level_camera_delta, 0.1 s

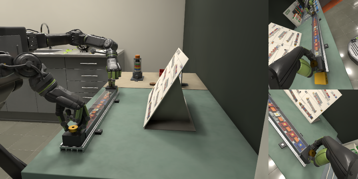R -191 295 613, -1 100 0, 97 1 24, 21, tips 16 29 124, 25 63 126, 6 67 126, -10 40 58, -21 40 53. L -128 297 1157, -1 100 0, -23 -1 97, 20, tips 17 -29 124, 24 -63 125, 7 -66 125, -10 -41 58, -21 -40 53. Base. Camera 368, 0 28 96, 100 0 0

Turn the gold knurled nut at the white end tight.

R502499498499543499485t501518494i498489496m500491497r500501499l500501499 L501501499500542500485t499483495i499506498m500508497r500500499l500499499 B500500500
